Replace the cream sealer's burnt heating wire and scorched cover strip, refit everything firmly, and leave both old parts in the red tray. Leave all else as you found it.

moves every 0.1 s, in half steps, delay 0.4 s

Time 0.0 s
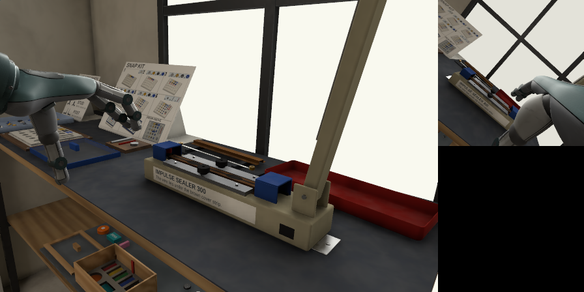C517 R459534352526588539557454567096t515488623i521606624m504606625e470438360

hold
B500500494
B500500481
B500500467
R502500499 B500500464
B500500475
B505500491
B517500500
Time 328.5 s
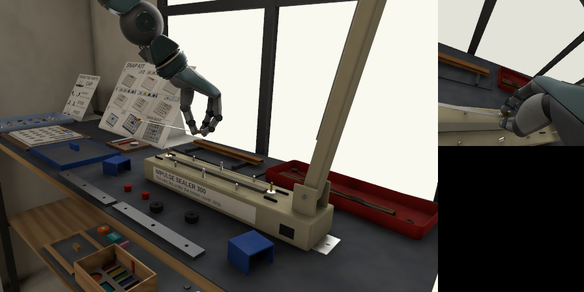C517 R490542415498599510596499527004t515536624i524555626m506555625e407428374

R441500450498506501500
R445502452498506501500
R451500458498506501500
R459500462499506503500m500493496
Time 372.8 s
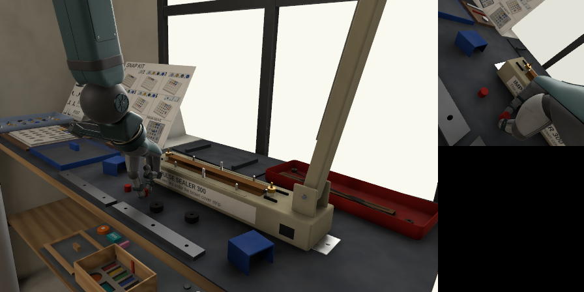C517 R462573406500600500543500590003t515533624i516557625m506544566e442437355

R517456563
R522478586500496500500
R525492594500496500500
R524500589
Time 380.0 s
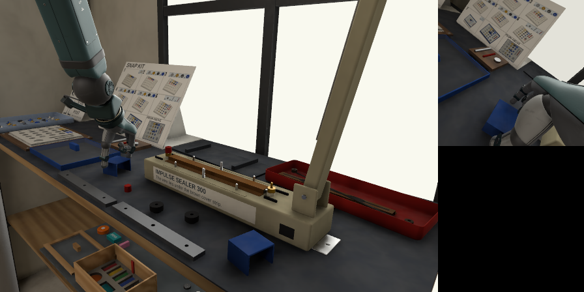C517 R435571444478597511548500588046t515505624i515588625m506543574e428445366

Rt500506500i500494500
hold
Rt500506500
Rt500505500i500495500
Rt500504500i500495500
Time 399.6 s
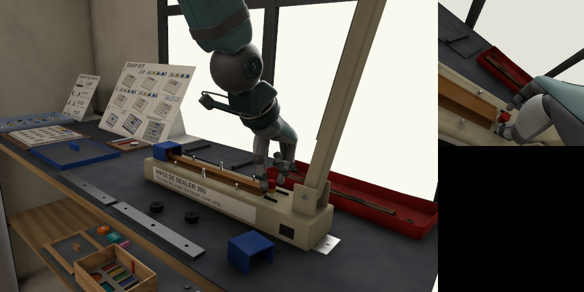C517 R526559386500600500580500560018t515524624i516569625m507544569e464435335

R430468509500490500500m499500501
R412490514500486500500
R401500516498482501500
R399500517498482501500
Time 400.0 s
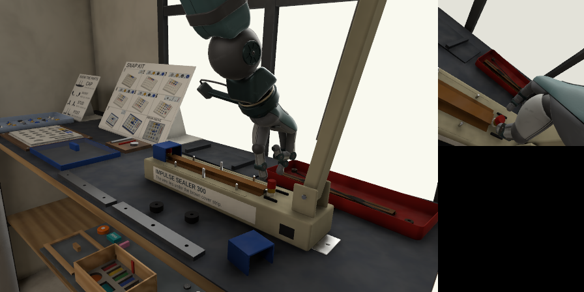C517 R526554386500600500580500560016t515525624i515568625m507543573e460431333

R399500517500482500500
R399500517501482502500
R399500517499480503500
R399500517498480501500
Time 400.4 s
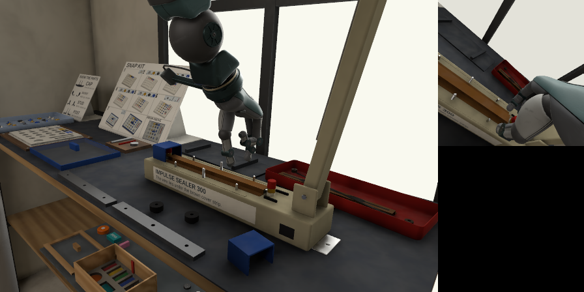C517 R508548389500600500573500568016t515525624i515568625m506543574e451424331

R404500517500480500500
R413500516501480502500
R430502514501484502500
R450500511501490502500
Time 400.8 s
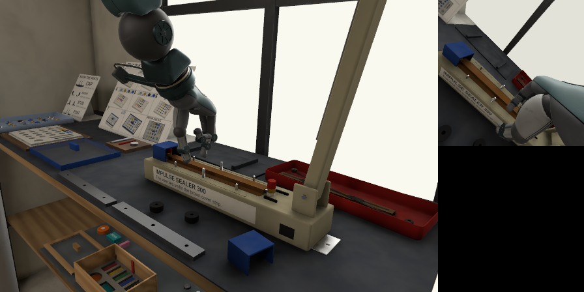C517 R487548392500600500563500577016t515525624i515568625m506543574e442421331

R472500508499494503500
hold
hold
R498500501500500500500
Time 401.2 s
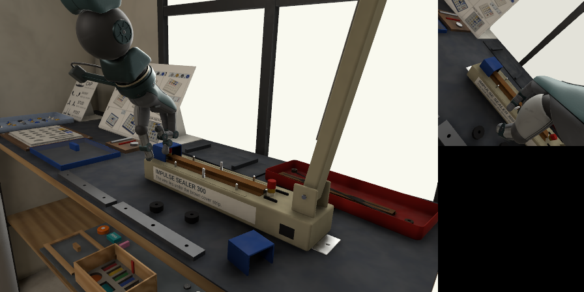C517 R470548394501600500552500585016t515525624i515568625m506543574e436419331

hold
hold
B504500500
B514500500
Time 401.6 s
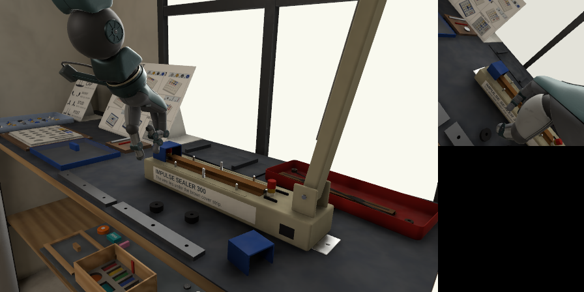C517 R467548395500600500550500587016t515525624i515568625m506543574e434418332

B525500500
B527500500
B518500500
B506500494
B500500482
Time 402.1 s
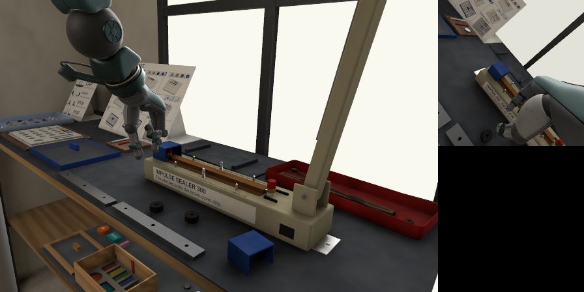C517 R465548396500600500550500587016t515525624i515568625m506543574e433418333

B499500465
R498500501 B499500450
B500500439
B500500432
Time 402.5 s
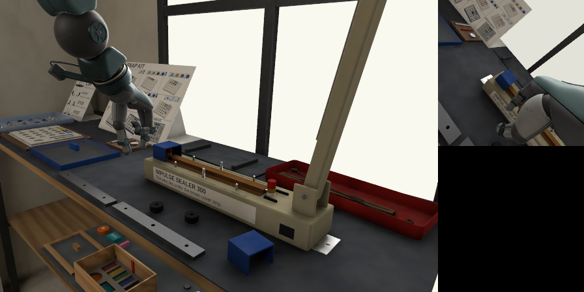C517 R459548402500600500550500587016t515525624i515568625m506543574e427418338

R500500500 B500500429
B500500431
B500500437
B500500447
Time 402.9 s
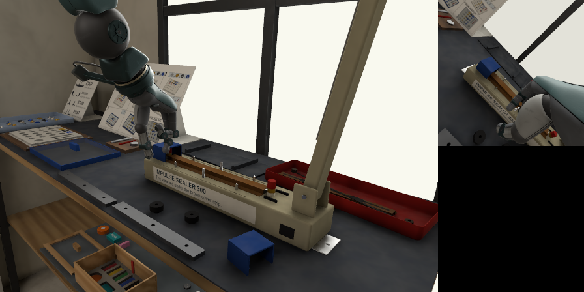C517 R474548395500600500561500579016t515525624i515568625m506543574e433418336

B500500460
B500500477
R500500500
R498500501
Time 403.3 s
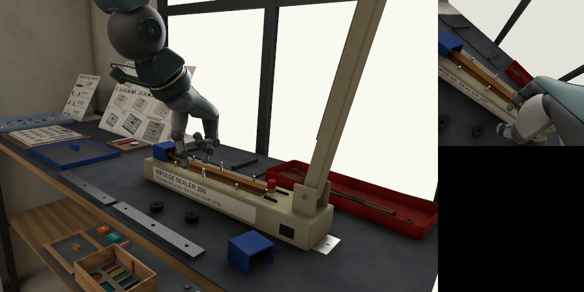C517 R492548382500600500576500565016t515525624i515568625m506543574e441418333

hold
hold
hold
R510500486499500498500t500496500i500505500
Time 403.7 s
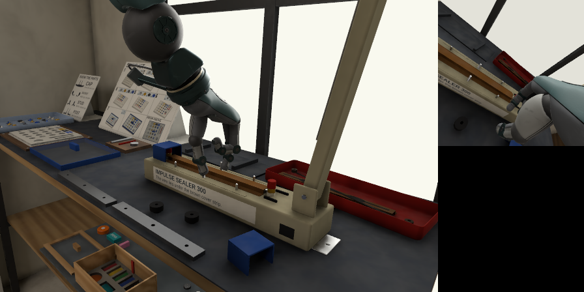C517 R499548376500600500581500559016t515525624i515568625m506543574e444418331

R521502470495500496500t500484500i500517500
R535504451491502494500t500481500i500519500
R546506435490502492500
R553510428487502491500
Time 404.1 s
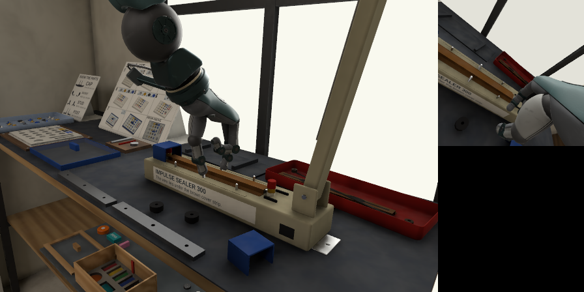C517 R499548376500600500581500559016t515525624i515568625m506543574e444418331

R552520429487500491500
R539544446490500492500
R522564467
R509560485
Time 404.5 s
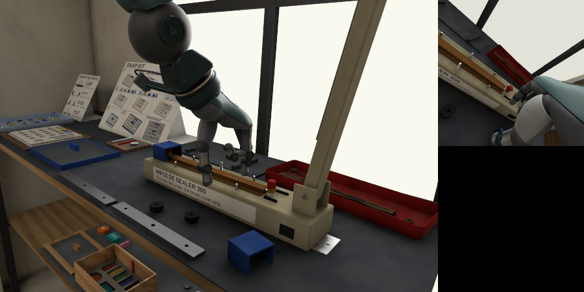C517 R504549369503600496581500559039t515510624i515585625m506543574e446419328

R503544493
R501522497500500500500
hold
R500500500
